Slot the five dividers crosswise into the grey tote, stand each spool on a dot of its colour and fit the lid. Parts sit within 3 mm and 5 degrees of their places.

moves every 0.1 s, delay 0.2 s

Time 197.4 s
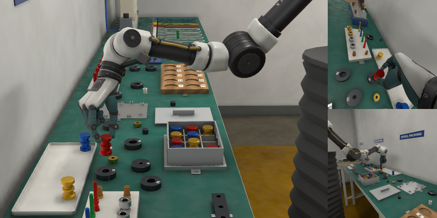C520 R461609508514598485435497424014t515526624i515567625m506543564r490541557l478541552e546568544

R543491522500478499500
R542492521499478499500
R542492521499477499500m500501500r500502499
R543492521499477499500
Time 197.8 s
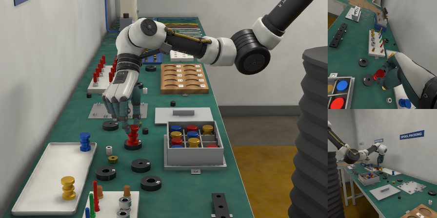C520 R477606516517598490459498409014t515526624i515567625m506544563r490542556l478542551e553570557

R543493522500478499500
R542494522500478499500
R543495522500478499500
R542496521500478499500
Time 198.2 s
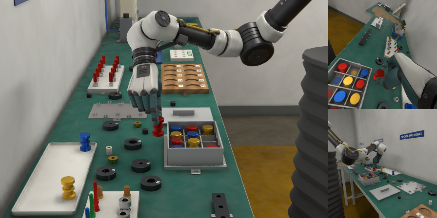C520 R492604525520598495487498401014t515526624i515567625m506545563r490543556l478542551e558568571

R542496521500478499500
R542496521500478500500
R542496521500478500500
R540497520500480499500
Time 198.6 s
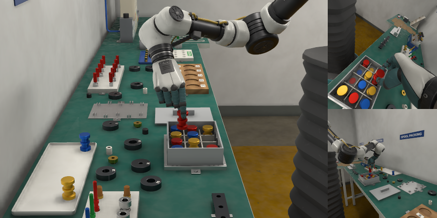C520 R508603533521598501515498401014t515526624i515567625m506545563r490543556l478542551e564563584

R535498518500481499500
R526503512500486499500
R516508507500492499500
R507509502500497499500
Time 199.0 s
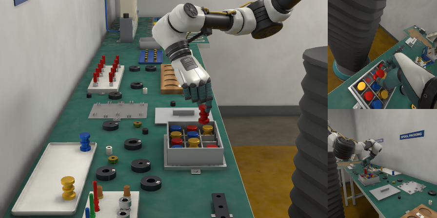C520 R522603541519598506540498408014t515526624i515567625m506545563r490543556l478542551e569554595

R502507500
hold
R500500499500500500500
hold
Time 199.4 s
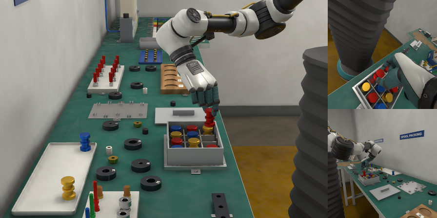C520 R525606542520598507545497410014t515526624i515567625m506545563r490543556l478542551e571555596

hold
hold
hold
R499499499
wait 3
R501506498
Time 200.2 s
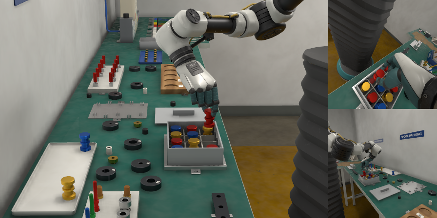C520 R525606542520598507545497410014t515526624i515567625m506545563r490543556l478542551e571555595

R501514498501500499500
R501524498
R500528499
R500529499
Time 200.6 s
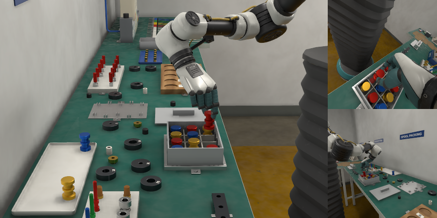C520 R525609542520598507544497410014t515526624i515567625m506545563r490543556l478542551e572558593

R500526499
R500519499
R501512499
R501505499
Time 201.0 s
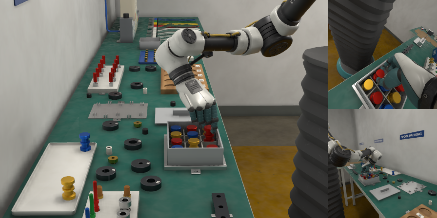C520 R525620542521597508544497410014t515526624i515567625m506545563r490543556l478542551e574566586

hold
hold
Rt501508498i501492498
Rt500503499i500497499
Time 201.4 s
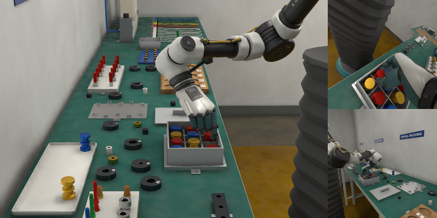C520 R525623542521598508545498410015t515526624i515567625m506545563r490543556l478542551e575568583

Rt500499500i500501500
Rt500497500i500503500
hold
R500499499
R500497499i500501500m500499503r500498502l500499502
R500489499m500500506r500499504l500499503
R499480498m500500506r500498507l501498505
R491474493500505500500m500500504l500499503
R482473486500511500500m500500502r500500504l501498504
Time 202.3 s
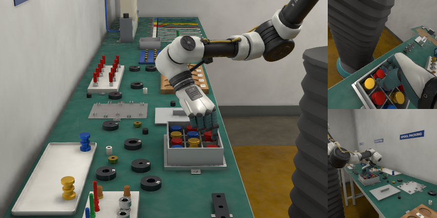C520 R525622542521598508544498410019t515523624i515570625m506544566r490542558l478541553e575568584

R473480479500517500500m500500502r500500502
R468490475500520500500m500500502r500500502l501499503
R466497473499521500500m500500502
R465498473500521500500m500500502r500500502
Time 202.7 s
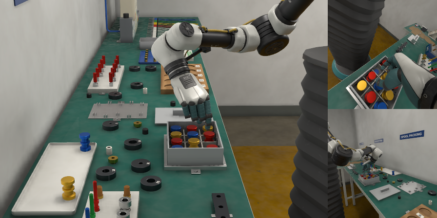C520 R519613538521598506534498406019t515523624i515570625m506544570r490541564l479539557e571565586

R465498474500521501500m500500502r500499501l500500501
R466498474500522501500
R466498474500522501500m500500502
R466497473500522501500
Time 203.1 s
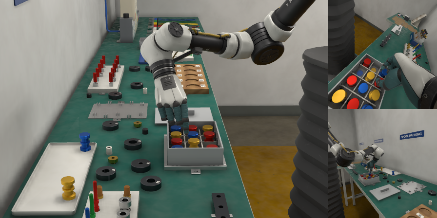C520 R506613528523597499507497400019t515523624i515570625m506544572r490541566l479539559e566569576

R466497473500521501500
R466497473500521501500
R466498473500521501500
R466498474501522501500
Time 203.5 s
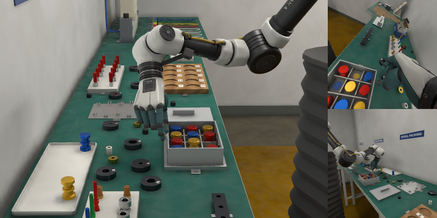C520 R493612518521598493479497402019t515523624i515570625m506544574r490540566l479539560e562573565

R467498474501522501500
R466497473501522501500
R467497473500521501500
R467497473500521501500
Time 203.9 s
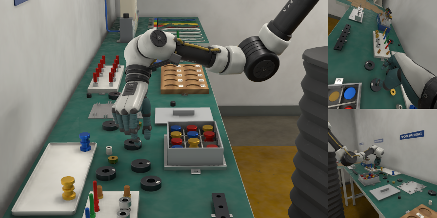C520 R479612508518598488453498412019t515523624i515570625m506544574r490540566l479539560e557574553

R467497474500522501500
R467497474501522501500
R466497474501522501500
R467498473501521501500
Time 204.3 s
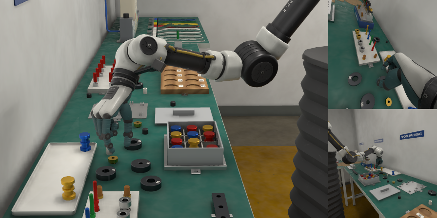C520 R466612498514598483430497428019t515523624i515570625m506544574r490540566l479539560e553574539

R467498473501522501500
R468498474501522501500
R469497475500520501500
R473498478500518501500
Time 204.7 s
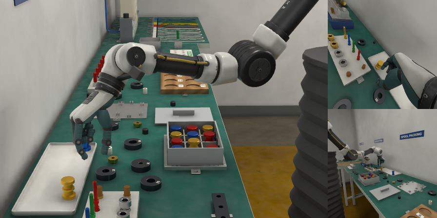C520 R453611488509598480413498450019t515523624i515570625m506544574r490540566l479539560e547569525

R481503484501513501500
R489508491501508501500
R496509496
R499506499500502500500
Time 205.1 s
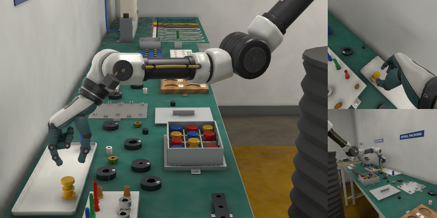C520 R442611480504598479404498472019t515523624i515570625m506544574r490540566l479539560e541561514

R501503500
hold
hold
hold
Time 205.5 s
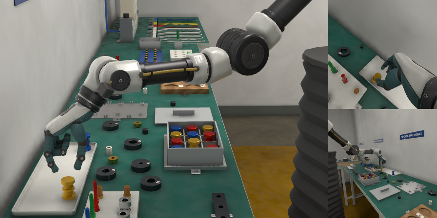C520 R441615479503598479403498475019t515523624i515570625m506544574r490540566l479539560e540559513

hold
hold
R502497500
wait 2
R502498500
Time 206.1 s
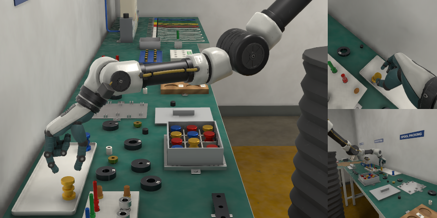C520 R441615479503598479403498475019t515523624i515570625m506544574r490540566l479539560e540559513

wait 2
R501506500t500497500i500503500
R501513500500500501500
R501519500i500503500
R500518501
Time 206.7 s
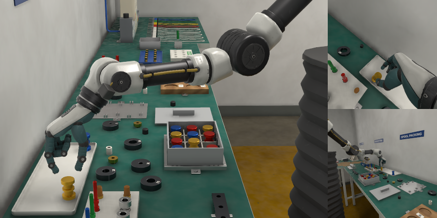C520 R441616479503598479403498475021t515522624i515572625m506544574r490540566l479539560e540559513

R501512500
hold
hold
hold
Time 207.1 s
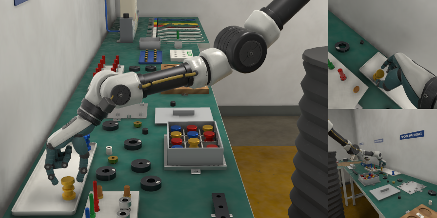C520 R441623480502598479403497475024t515520624i515574625m506544574r490540566l479539560e539558513

Rt500505500i500495500
hold
R501498500i500495500
Rt500504500i500495500
Ri500495500
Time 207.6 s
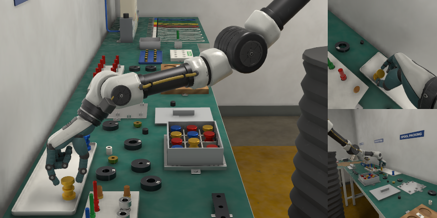C520 R441623479502598479403497475019t515524624i515571625m506544574r490540566l479539560e539558512

Rt500499500i500497500
Rt500503499i500496499
Rt501508498i501492498m500500497r500501498l500501498
R502496500t501512497i501490497r500500497l501500497
R501488500m500500497l501500497
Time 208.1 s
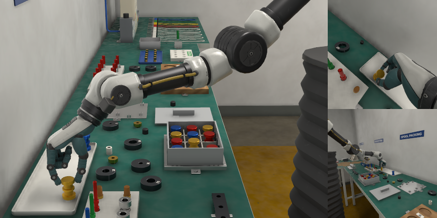C520 R441623479502598479403497475016t515525624i515567626m506544574r490540566l479539560e539558513

R501478499t501512498i502489497m500500497r500500497l501500497
R501467499m500500497r500500497
R504459500m500500497l500500498
R509453504500499500500i501489497m500500497r499500497l500500498
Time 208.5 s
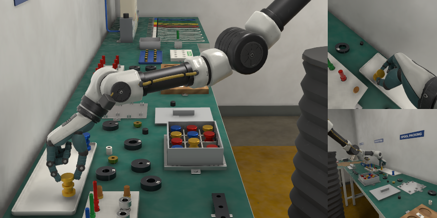C520 R440620480502598479403497475014t515526624i515566625m507544571r491540563l479539556e540559513

R517452509500498500500
R529458516500497500500m500500497r500501497l500501498
R540469521500497500500
R549484526500496499500m500500497r500501498l500501498
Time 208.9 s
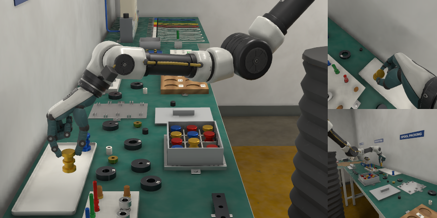C520 R443604481502598479403497475014t515526624i515566625m507544567r490540559l479539554e543563515

R553496528500495499500
R555503530500495499500
R556506530500495499500m500501499r500501499l500501499
R556506530500495499500
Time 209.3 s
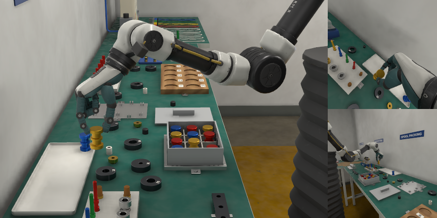C520 R459596490503598479405496470014t515526624i515566625m507544564r490541557l479541552e555574524

R557505530500495499500
R556505530500495499500r499502500
R555505530500495499500
R555506530500495500500
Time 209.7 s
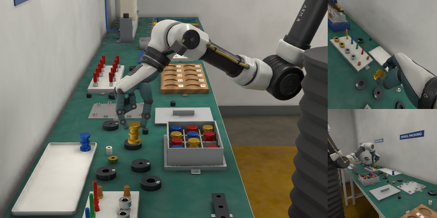C520 R480598501504598480406497465015t515526624i515566625m507545563r490542556l478542551e571583539

R555505530500495500500
R551505527500495499500
R545505523500496499500
R531509516500497499500
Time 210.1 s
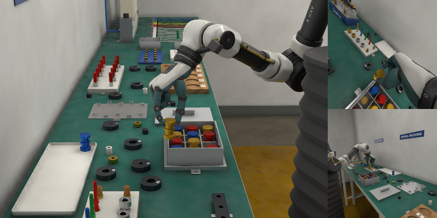C520 R500601513505598480409496459015t515526624i515566625m507545563r490543556l478542551e589582562

R518511508
R507511502
R502507499
R500504499
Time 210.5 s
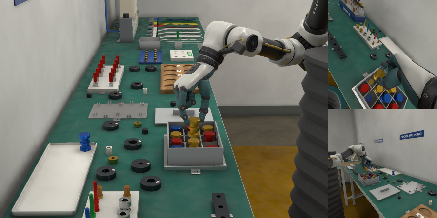C520 R514604520506598480411497455015t515526624i515566625m507545563r490543556l478542551e599574581

hold
hold
hold
hold
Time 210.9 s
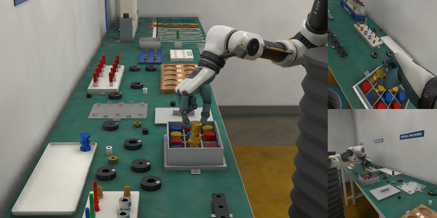C520 R514606521507598481411497455015t515526624i515566625m507545563r490543556l478542551e601574580

hold
hold
R498499497
hold
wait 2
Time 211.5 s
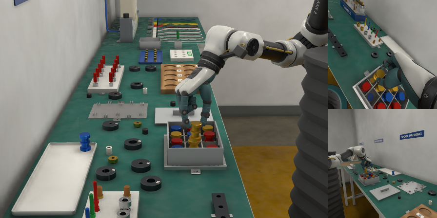C520 R514606520507598480411497455015t515526624i515566625m507545563r490543556l478542551e601574580

R500506498500499499500
R499514498501499498500
R499523498
R499528498501500499500
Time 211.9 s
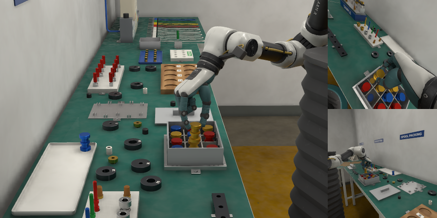C520 R514608520508598480411498455015t515526624i515566625m507545563r490543556l478542551e601575579

R500529498500500499500
R500526499
R500519499
R500512499
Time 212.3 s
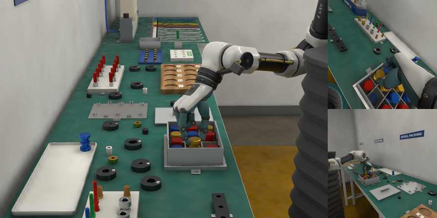C520 R514618520509598481411500455015t515526624i515566625m507545563r490543556l478542551e603578573

R500505499
R500501499
hold
hold
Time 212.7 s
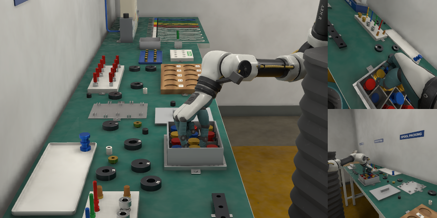C520 R514623520509598481411500455015t515526624i515566625m507545563r490543556l478542551e604579570

hold
Rt500509498i501492498
Rt500503499i500497499
Rt500499500i500501500
Rt500497500i500503500
hold
Rt500498500
R500498499m500499503r500499502l500499501
R500490499i500501500m500499506r500498506l501498505
R498481499r500499504l500499504
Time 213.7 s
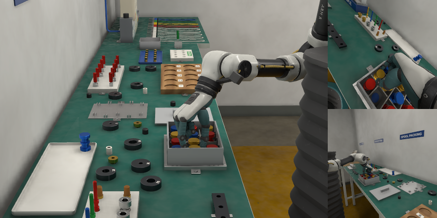C520 R514623520509598481411500455019t515523624i515569625m507545563r490543556l478542551e604579570

R486473503500501500500m500500506r501497504l501498504
R472473507500502500500m500500502r500499504l500499504
R456480512500504501500m499500502r500498503l501499504
R446490514500505501500m499500502r500500502l500501503
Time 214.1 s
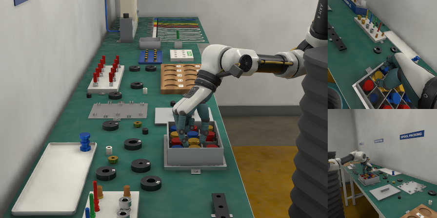C520 R512617520509598481411500455020t515523624i515570625m507544569r490541561l478540555e602578573

R441496515500505501500r500500502l501500501
R440497516500505500500m500500502l500500501
R441496516500505501500m500500502
R441496516500506501500
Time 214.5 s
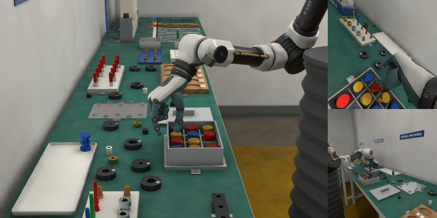C520 R494613526508598480409499460020t515523624i515571625m506544572r490540565l479539559e586575576

R441496516500506501500m500500502
R442496516500505501500
R442496516501505502500
R442497516501505502500
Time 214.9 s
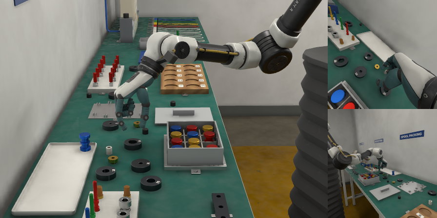C520 R471612532506598479406499466020t515523624i515571625m506544573r490540566l478539560e568573571

R445497515500505501500
R453499513500504501500
R467503508500503501500
R483508504501502501500
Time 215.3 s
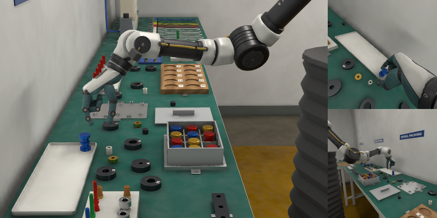C520 R450611539504598479404498472020t515523624i515571625m506543574r490540566l478539560e551567561

R494508501
R500506500
hold
hold
